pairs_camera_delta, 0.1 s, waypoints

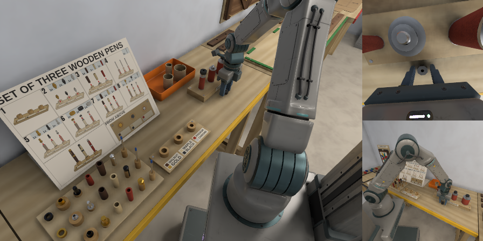R 192 -131 981, -5 68 73, 65 -53 54, 39. Base. Camera 1495, 5 -68 -73

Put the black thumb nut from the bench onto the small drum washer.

position x=+1 y=+2 z=+3 rotation rx=+0.1 ry=+0.0 rz=+0.0 | base forward=+0 left=+0 turn_left=+0.0
